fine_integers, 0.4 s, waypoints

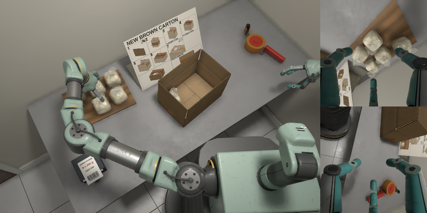R 518 -321 210, 11 63 -77, 92 22 32, 66, tips 0 -41 147, 36 21 147, -35 20 146. L 491 596 205, 13 -4 -99, -22 97 -7, 109, tips 0 62 147, 54 -31 147, -54 -31 147. Base. Camera -61 309 1252, 40 -2 -92, -4 -100 0
51783,-32106,21035,-15593,-22155,-8922,6634,0,-4128,14662,3588,2094,14653,-3533,2019,14626,49136,59571,20532,-3358,29976,-828,10863,0,6247,14684,5431,-3076,14678,-5367,-3118,14655,0,0,0

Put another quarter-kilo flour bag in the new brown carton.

51783,-32109,21035,-15585,-22144,-8938,6667,0,-4097,14672,3620,2050,14645,-3538,2031,14619,49142,59288,6262,-2819,29997,-894,10896,0,6284,14683,5467,-3088,14674,-5386,-3083,14642,3,-16,-4
